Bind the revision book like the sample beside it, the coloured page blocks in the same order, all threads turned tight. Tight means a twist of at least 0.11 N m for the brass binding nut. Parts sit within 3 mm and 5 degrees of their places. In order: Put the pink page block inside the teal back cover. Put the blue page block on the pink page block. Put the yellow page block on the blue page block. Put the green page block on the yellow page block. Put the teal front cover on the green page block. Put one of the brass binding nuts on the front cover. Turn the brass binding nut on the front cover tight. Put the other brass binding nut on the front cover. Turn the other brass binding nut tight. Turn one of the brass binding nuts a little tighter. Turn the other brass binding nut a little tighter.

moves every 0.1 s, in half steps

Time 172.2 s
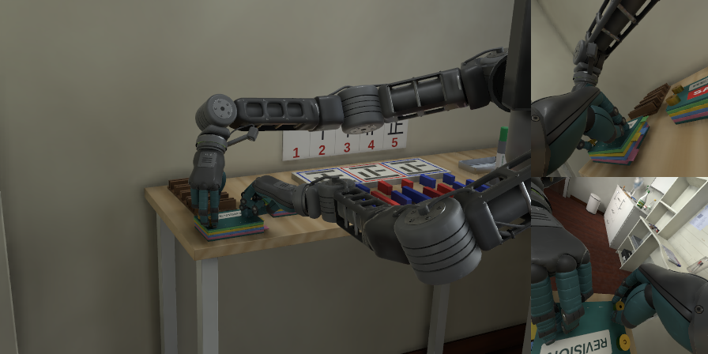C517 R476623574500600500487500401012t515533624i523558625m506562624r490543556e557577635 L494623586442574535563567462000t515452622i525450626m507449626r490459562e564590474

hold
R502502501
hold
Rt500504499i499497499m500498499
R502504501t499500500i500499500m500499500
R502506501t500498500i500502500m500502500
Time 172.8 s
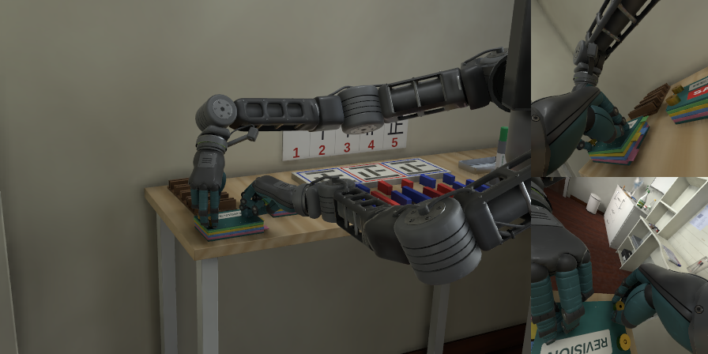C517 R476623574500600500487500401012t515533624i524559625m506562625r490543556e557577635 L494623586442574535563568462000t515452622i525450626m507449626r490459562e564590474

Rt500495500i500504500m500504500
Rt500492500i500507500m500507500r500499502
Rt500490500i500508500m500507500r500499505
Rt500490501i500505500m500502500r500499506
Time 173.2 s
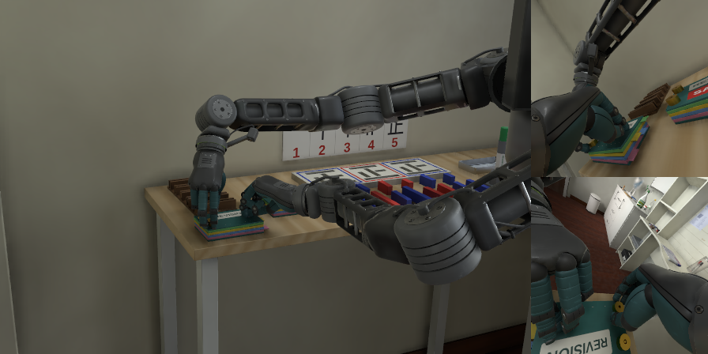C517 R476624574500600500487500401023t515529624i524566625m506569625r490542558e557577635 L494623586442574535563568462000t515452622i525450626m507449626r490459562e564590474

Rt500492501m500499500r500499506
Rt500493501r500499505
Rr500499504
Rt500495501
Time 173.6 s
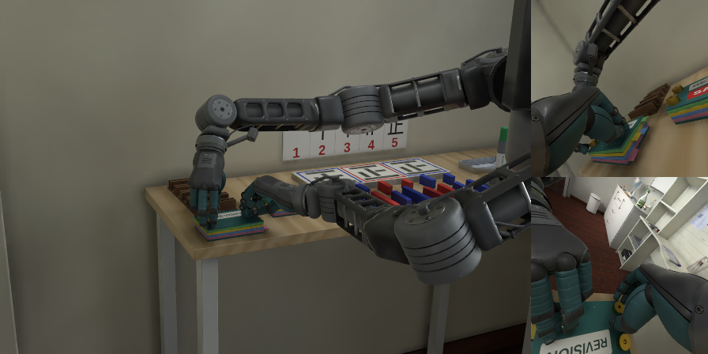C517 R476623574500600500487500401028t515525624i524568625m506568625r490540565e557577635 L494623586442574535563567462000t515452622i525450626m507449626r490459562e564590474

R504502499500502500500t500507501i500496500m500496500
R503498497500506500500t500509500
R501498496498508499500t500506500i500496500m500496500
R501498496498508499500t500505499i500496500m500496500
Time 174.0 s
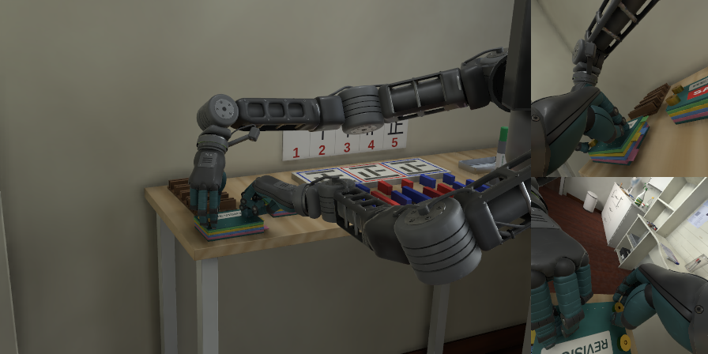C517 R476623573500600500483500401018t515531624i524564625m506564625r490540566e557577636 L494623586442574535563568462000t515451622i525450626m507449626r490459562e564590474

R503498499500510500500t500502500i500496500m500496500
R503500499500510500500t500505499i500499500m500499500
R502502501500526500500t501513496i499496498m500496498r500500497
R502502501501558498500t502518493i499494497m500494496e520508550
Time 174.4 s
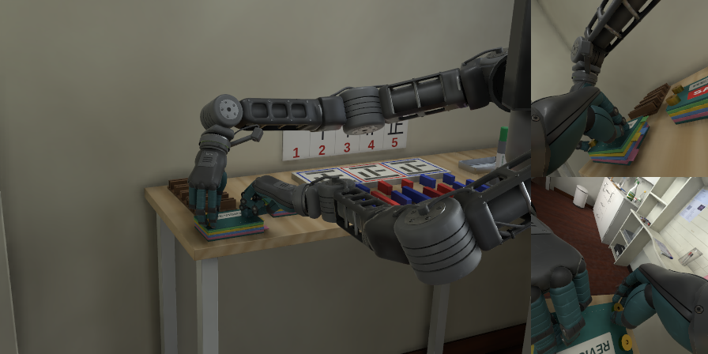C517 R476623573500600500472500404013t515533624i523561625m506562625r490540565e559579639 L494623586442574535563567462000t515452622i525450626m507449626r490459562e564590474

R504502499499580497500t502518494m500493497r500500497
R503500497498584499500t502518493i499493498m500492496r500500497e521512540
R503500497498584499500r500500497
R503500497498586499500t503518494i498491498m499490496r500500497
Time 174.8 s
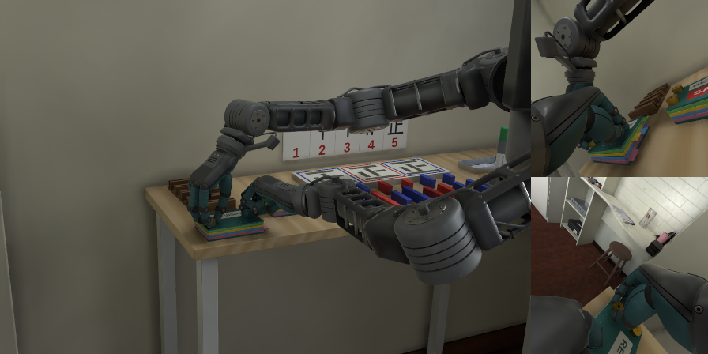C517 R476623574500600500422500437011t515536623i524560624m506562624r490540561e563581648 L494623586442574535563567462000t515451622i525450626m507449626r490459562e564590474

R503502497499588497500m499489496r500501497
R503502497499592497500
R503502499501596498500t502516494m500490496r500501498
R503504499501600498500t502514495i499493497m500491497r500501498
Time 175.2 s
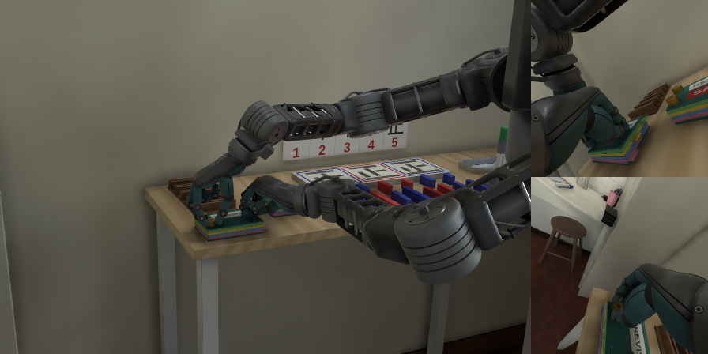C517 R476623573500600499400500500010t515536624i523560625m505562625r490541558e561582642 L494623586442574535563567462000t515452622i525450626m507449626r490459562e564590474

R502504501501600498500t501512496m500492497e477498421
R502504501501598496500t501511496i499494498m500493497r500501499
R504504501501598496500
R504504501501600498500t501507498i499496499m501496499
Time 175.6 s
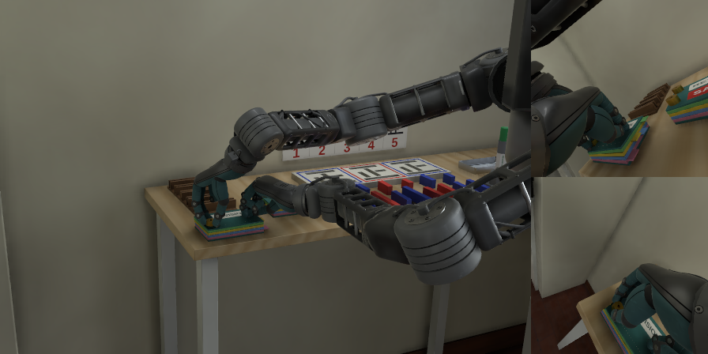C517 R476623573500600499426500567011t515535624i524561625m505561624r490543556e557582624 L494623586442574535563567462000t515452622i525450626m507449626r490459562e564590474

R504504501501596498500t500509497i499495498m501496498
R506504502501566496500t500511496i499494498m500495498
Rt500513496m500494498
R508504502503504499500t500515495i498492497m500493497
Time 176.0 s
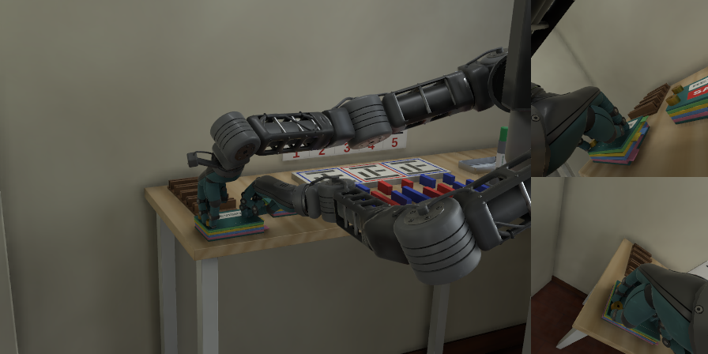C517 R476622573500600500465500594011t516535624i524561625m506561624r490543556e556578607 L494623586442574535563567462000t516452622i525450626m507449626r490459562e564590474

Rm500493497
Rt500513496i498493498m499494498
R506502502499496497500t500505498i499497499m500498499
R506500502499492497500t500499500i500501500m500501500
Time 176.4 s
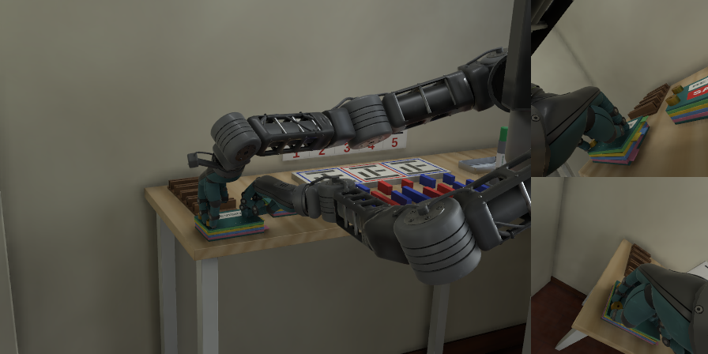C517 R476622573500600500464500593011t516535624i524561625m506561624r490543556e556578607 L494623586442574535563567462000t516452622i525450626m507449626r490459562e564590474

R506500502500490500500t500497500i500503500m500503500
R504500501500488500500t499496500i500504500m500505500
R502500501500458500500t499493500i500505500m500505500r500499504e499510556
R500500500500420500500i500505500r500499505
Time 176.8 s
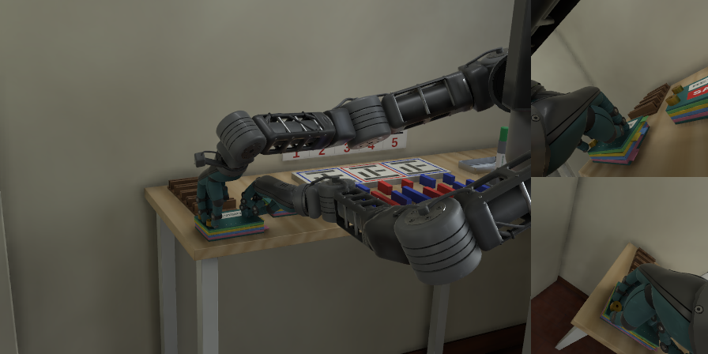C517 R476622573499600500450500587021t516530624i524566625m506566624r490542557e556579614 L494623586442574535563567462000t516451622i525450626m507449626r490459562e564590474

R503502503500400500500i500502501m500502501r500499505
R504500501500396500500r500499505e518512609
R503500499500394500500i499499500r500499505
R502500501500394500500
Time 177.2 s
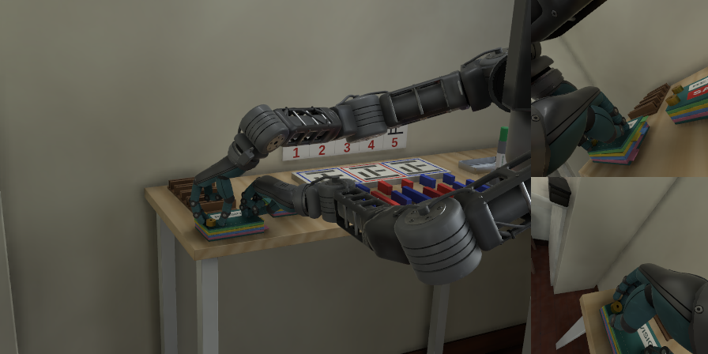C517 R476622573500600501408500538027t515526624i524568626m506568625r490541563e559582636 L494623586442574535563567462000t515452622i525450626m507449626r490459562e564590474

R502500501497396501500e520494574
R500496500497398501500
R500496500499404502500e507480538
R498496499499412502500
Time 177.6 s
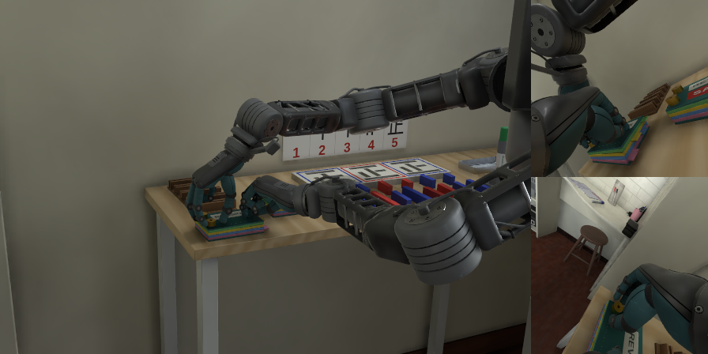C517 R477623573500600501410501456027t515526624i523568625m506568625r490540566e562580648 L494623586442574535563568462000t515451622i525450626m507449626r490459562e564590474

R498498499497416501500
R500498500497418501500
R500500500499418502500
R500500500499416502500
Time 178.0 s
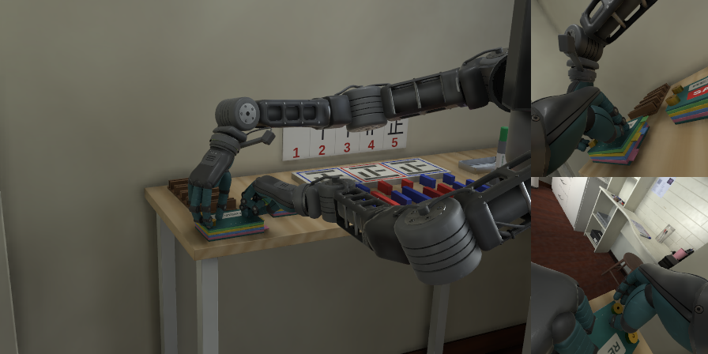C517 R476622573500600500446500416027t515526624i523568625m506568625r490540566e560579644 L494623586442574535563568462000t515451622i525450626m507449626r490459562e564590474

R499500497500414500500
R501502498502426501500
R503510499501458503500
R502516501
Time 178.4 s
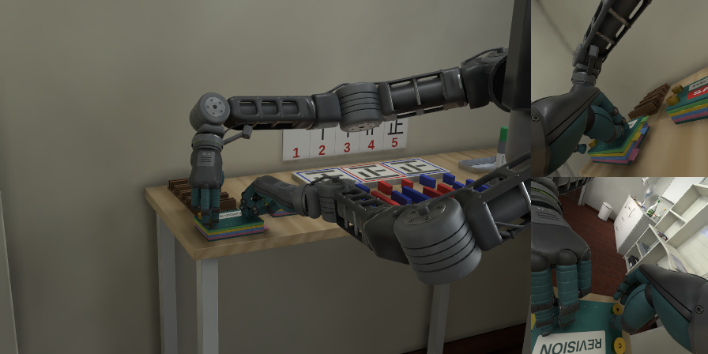C517 R476623573500600500501500400027t515526624i523568625m506568625r490540566e555575630 L494623586442574535563567462000t516451622i525450626m507449626r490459562e564590474

hold
R502506501
Rt499499501
hold
R502504501500502500500t499503500i500496500m500495500
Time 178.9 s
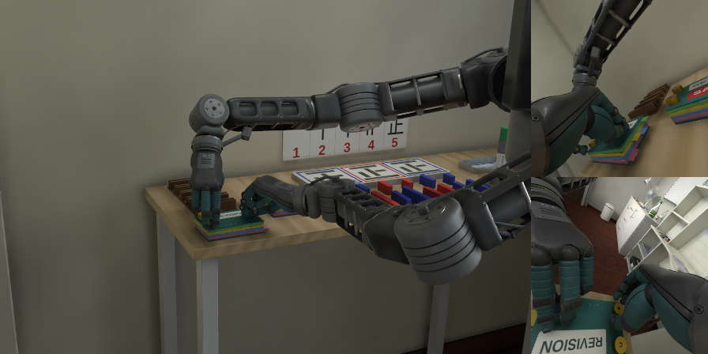C517 R476623573500600500501500400027t515526624i523568625m506568625r490540566e555575630 L494623586442574535563567462000t515452622i525450626m507449626r490459562e564590474

R502500501500506500500t500505500
R503498499500508500500t500505500i500496500m500495500
R503498499500510500500t500504500i500496500m500496500
R501498498498510499500t500501500i501500500m500499500
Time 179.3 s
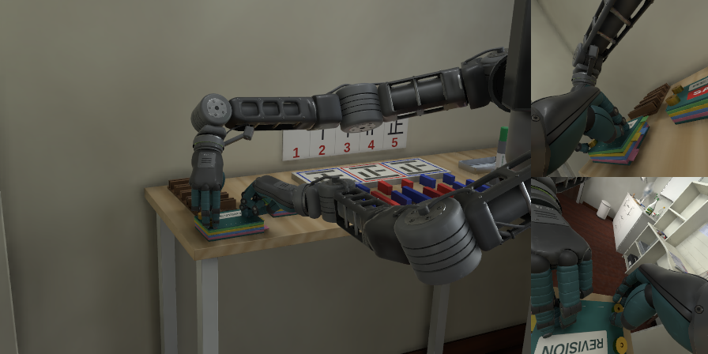C517 R476623573500600500496500400018t515530625i523563625m506562625r490540566e556575632 L494623586442574535563567462000t515452622i525450626m507449626r490459562e564590474

R500500500498510499500t500507498i500498499m500497498r500500499
R502500501500522500500t501514495i499495498m500495497r500500497
R502500501501552498500t501514495m500495497e519512559
R502500501501576498500t501508498i500498500m500496499r500500497
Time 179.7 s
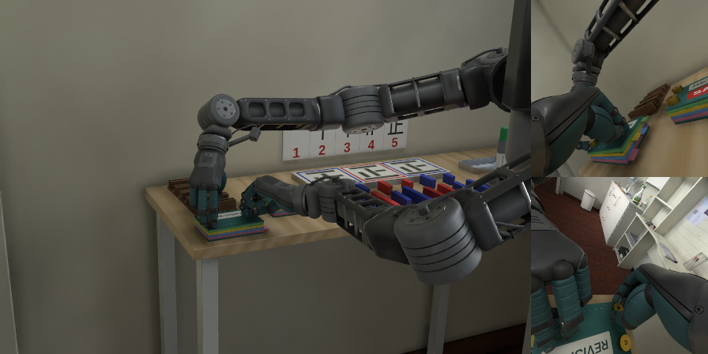C517 R476623573500600500475500403012t516533623i523560624m506561624r490541563e558577639 L494623586442574535563567462000t515451622i525450626m507449626r490459562e564590474

R503500499498584499500t501509497i500498499m500494498r500500497
R503500499498584499500t501511497i499496499m499492497e522512543
R503502499498584499500t501514496i499495499m499491497r500500497
R503502499499584497500t501515495i499494498m499490496
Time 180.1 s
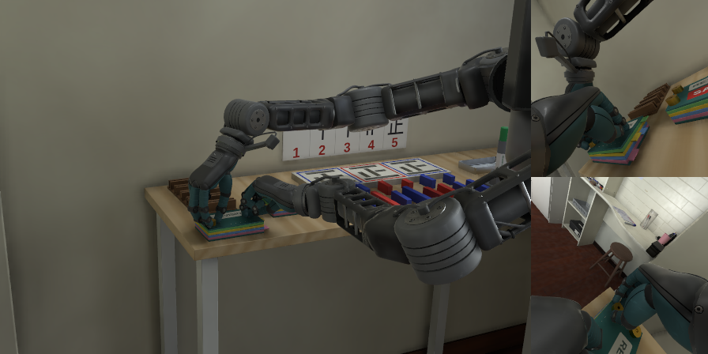C517 R476623573500600500423500436012t516534624i523560624m506561625r490541560e562579648 L494623586442574535563567462000t515452622i525450626m507449626r490459562e564590474

R503502499499586497500t501517494i499493498m500489496r500501497
R503502499501594498500t501517494m500488495
R504504499501602498500r500501498
R504504499501604498500t501516494i499493497r500501499
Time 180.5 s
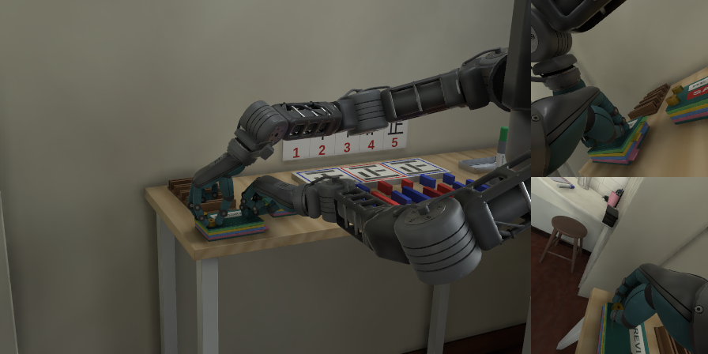C517 R476623573500600500400500500011t516535624i523559625m507561625r490542557e561581643 L494623586442574535563567462000t515452622i525450626m507449626r490459562e564590474

R504504501501604498500t501515495m499489495e478500419
R504504501501604498500t500514495i499494498r499501499
R504504501501604496500t500513495
R506504502499606496500t500514495m499490496
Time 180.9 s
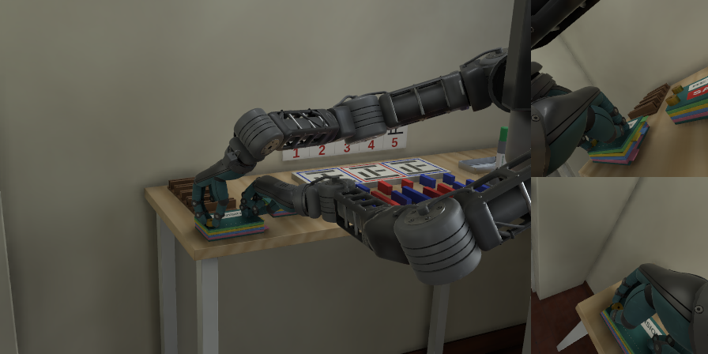C517 R476622573499600500421499562011t516534624i523559624m506561625r490543556e556581623 L494623586442574535563567462000t515452622i525450626m507449626r490459562e564590474

R506504500501596496500
R508506501501558496500
hold
hold
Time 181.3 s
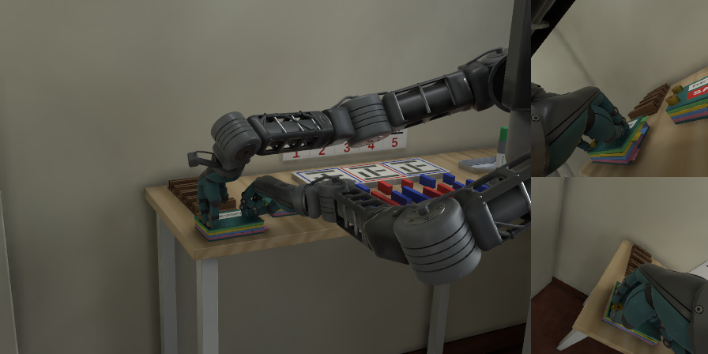C517 R475622573499600500465500594011t516534624i523559624m506560625r489543556e556577608 L494623586442574535563567462000t516452622i525450626m507449626r490459562e564590474

R508504501
Rt499511496i499496498m500494497
R508502501501496498500t500503499i500499499m500498499
R508502501501492498500t500499500i500501500m500501500
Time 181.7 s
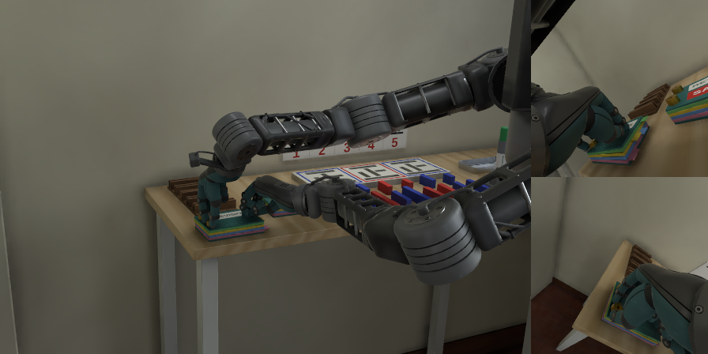C517 R476622573498600500463499593013t517533624i524560624m506561625r489543556e556577608 L495623586442574535563567462000t516452622i525450626m507449626r490459562e564590474

R506500502499492496500t500497500i500503500m500503500e498496514
R504500501499482496500t499495500i500505500m500505500
R502500501501448498500
R504502501500414500500m500503500r500499502
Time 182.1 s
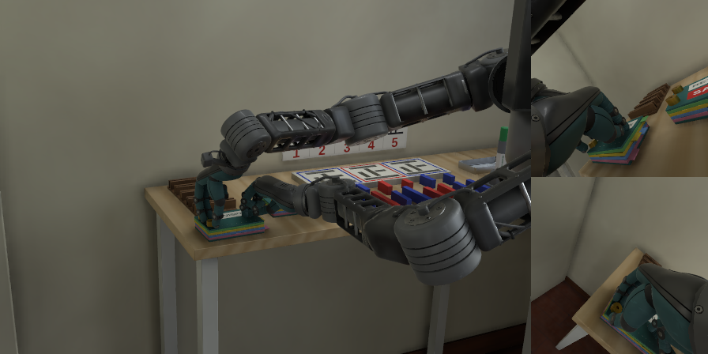C517 R476622573500600500439500579022t517528624i524565624m506566625r489543556e555579616 L495623586442574535563567462000t516452622i525450626m507449626r490459562e564590474

R506502502500398500500t499498500i500502501m500502500r500499505e513514616
R504500501500396500500i500502501r501499505
R500500500500396500500r501499506
R501500498500396500500r500499505
